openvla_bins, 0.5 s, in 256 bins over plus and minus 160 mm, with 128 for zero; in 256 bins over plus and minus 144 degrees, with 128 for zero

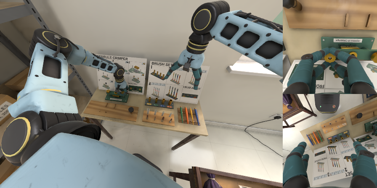R 183 -68 427, 0 62 78, -86 -40 32, 112, tips 19 -66 131, 19 66 131, -19 66 131, -19 -66 131. L -146 -11 751, 0 62 78, -99 -12 10, 0, tips 19 6 129, 19 -7 130, -19 -6 130, -19 7 130. Base. Camera 661, 0 -62 -78

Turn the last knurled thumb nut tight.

128 128 128 128 128 128 255 128 128 128 128 128 128 128 128 128 128 128 128 128 128 128 128 163 172 0 128 128 128 128 128 128 128 128 128 128 128 128 128 128 128
